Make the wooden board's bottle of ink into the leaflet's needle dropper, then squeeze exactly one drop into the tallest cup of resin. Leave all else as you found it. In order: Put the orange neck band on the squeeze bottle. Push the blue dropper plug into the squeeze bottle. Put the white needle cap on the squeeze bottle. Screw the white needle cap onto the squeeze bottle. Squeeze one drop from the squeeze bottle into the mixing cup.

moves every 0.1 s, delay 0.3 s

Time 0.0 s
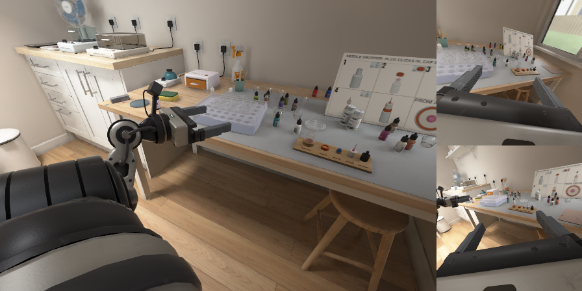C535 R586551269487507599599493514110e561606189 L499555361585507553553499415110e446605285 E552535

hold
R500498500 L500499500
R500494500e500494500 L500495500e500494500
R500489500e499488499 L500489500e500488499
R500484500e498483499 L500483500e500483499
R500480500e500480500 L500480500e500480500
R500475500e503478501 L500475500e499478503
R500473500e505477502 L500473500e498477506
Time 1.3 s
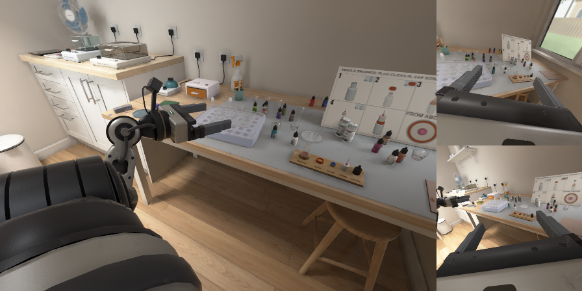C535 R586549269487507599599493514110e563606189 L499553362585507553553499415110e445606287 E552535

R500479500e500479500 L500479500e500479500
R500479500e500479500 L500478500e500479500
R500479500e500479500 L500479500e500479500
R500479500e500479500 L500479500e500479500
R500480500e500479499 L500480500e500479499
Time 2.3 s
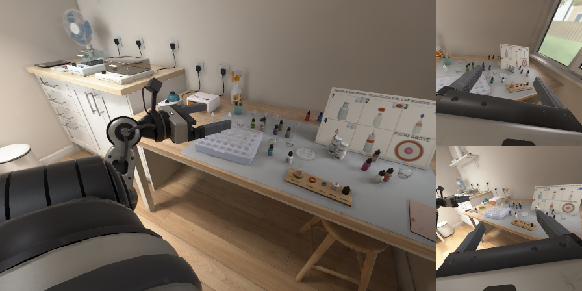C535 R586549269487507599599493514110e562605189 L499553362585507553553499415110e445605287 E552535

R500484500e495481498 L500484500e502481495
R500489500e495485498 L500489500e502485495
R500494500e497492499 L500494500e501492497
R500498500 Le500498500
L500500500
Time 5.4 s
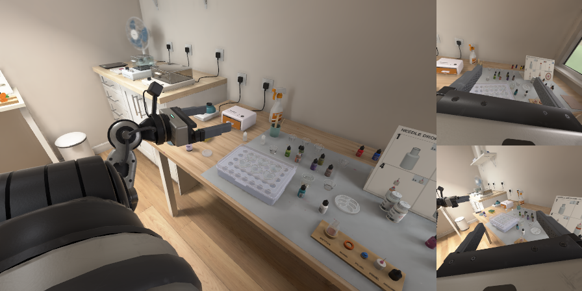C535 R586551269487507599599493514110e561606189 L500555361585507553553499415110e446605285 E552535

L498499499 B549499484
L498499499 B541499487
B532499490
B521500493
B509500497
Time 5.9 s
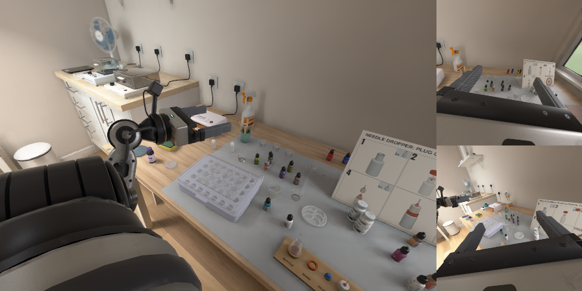C535 R586551269487507599599493514110e560606188 L499555361585507553553499415110e445605285 E552535

hold
hold
R500500500
hold
hold
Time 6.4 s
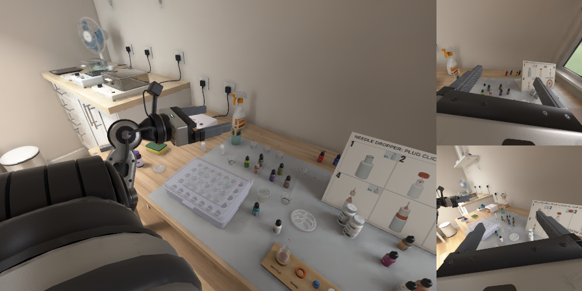C535 R586551269487507599599493514110e561606189 L500555361585507553553499415110e446605285 E552535

hold
E495501
E473506
E441513
E409520
E390524
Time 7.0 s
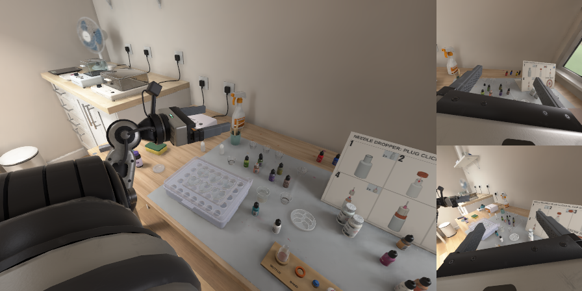C535 R585551272484507598598493517110e562606190 L495555361583507555555499417110e444605284 E550535

E388525
E406521
E439513
hold
hold
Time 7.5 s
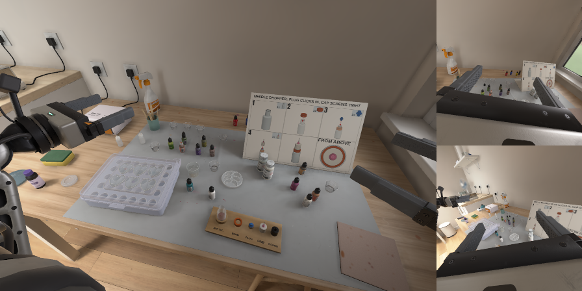C542 R552548309436507577577493564110e573603227 L429552342544507590590499456110e424603249 E520542

hold
hold
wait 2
R494508502498500498460 L506509500498503502460
R486517504496499496460 L513518500496506504460
R479527506494499494460 L519528500495509505460
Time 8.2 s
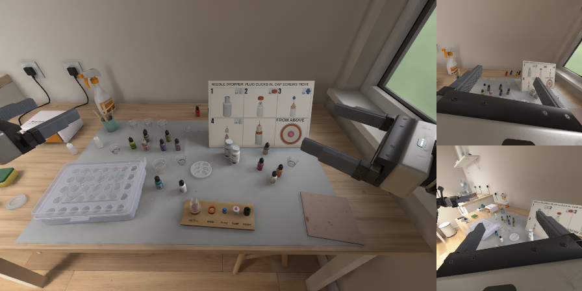C543 R543548314429507570569493572110e572603235 L418552334534507594594499466110e422602241 E514543

R474534508493499493472 L524535500493511506462
R471538508492498492500e489503497 L527540499492512507500
R470539508491498491500e489502500 L529542497491513508500
R470540508491498490500e490501501 L528542495491514508500
R470541507491498490500e490501502 L527541493491514508500
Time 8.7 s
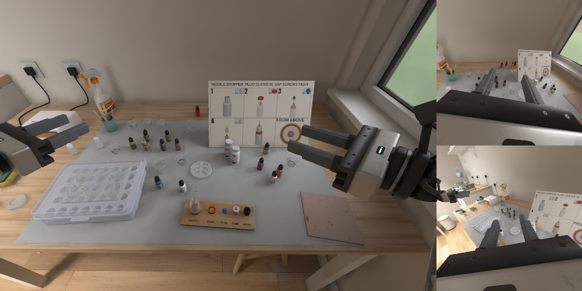C543 R534559317429518568568493573042e570604233 L426563334545517588589503454042e423602236 E514543

R471542506490498490500e489501504 L526541491492513508500
R471542506490498490500 L525540488492513509500
R471541505491498490500 L525538486491514509500
R472541505490498490500 L524537484491514508500
R472541504490498490500e485498510 L522535481491513508500e496498496
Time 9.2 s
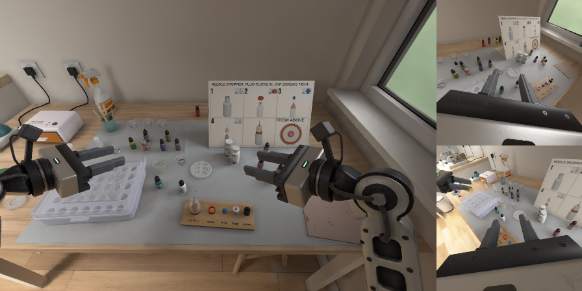C543 R518581321432542559564495577042e564604234 L441586331561538570574506433042e423601231 E514543

R472541503490498489500e483498511 L521532479491513508500
R474539502490498490500e484497512 L519529480492513507500
R478535502491498491500 L516526481493511507500
R483527501493499493500e495496513 L513520484494509506500
R488518500495499495500e503495513 L509514489496506504500
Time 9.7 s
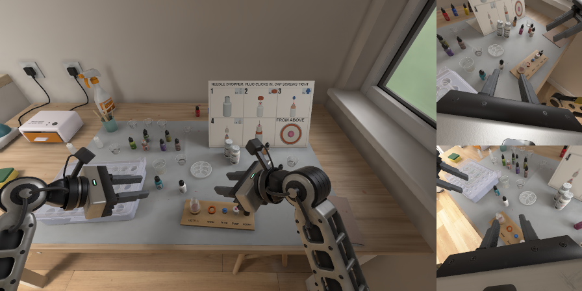C543 R502604324440565547560497580042e557604239 L454606321568557546554504416042e420599229 E514543

R494509500497500497500e505497508 L505507495498503502500
R499503500499500499500 L502502498
hold
hold
R500510501500500500497
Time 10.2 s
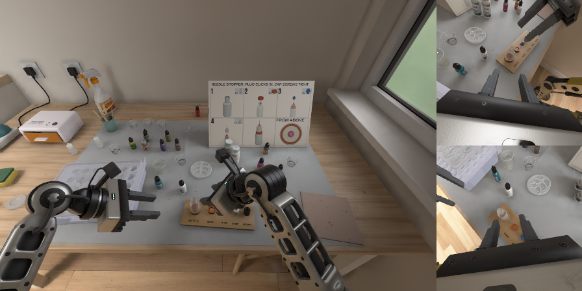C543 R494617324448577537558500582042e555602245 L460616314568567530540500409042e417598228 E514543

R501521502
R501529501500500500497
R500531501
R500527500
R501521500e498502494
